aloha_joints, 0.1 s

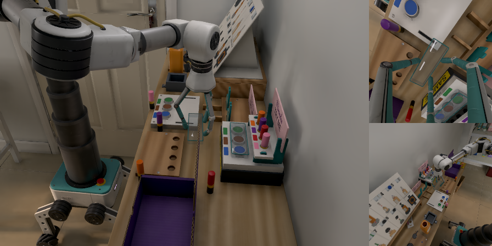R joints 83 49 -98 111 80 -79 59, 546 -209 897, 0 0 -100, 100 8 0, 64, tips 0 -39 200, 34 20 200, -32 19 199. Torso joints 416. Base. Camera 572 -964 1486, -8 79 -61, 99 10 1
[1.454, 0.849, -1.718, 1.932, 1.395, -1.380, 1.028, 0.37, 0.000, -0.039, 0.200, 0.034, 0.020, 0.200, -0.032, 0.019, 0.199, 0.416, 0.000, 0.000, 0.000]

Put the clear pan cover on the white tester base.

[1.453, 0.757, -1.699, 2.010, 1.387, -1.421, 1.215, 0.27, 0.000, -0.031, 0.198, 0.027, 0.014, 0.198, -0.026, 0.014, 0.198, 0.416, 0.000, 0.000, 0.000]
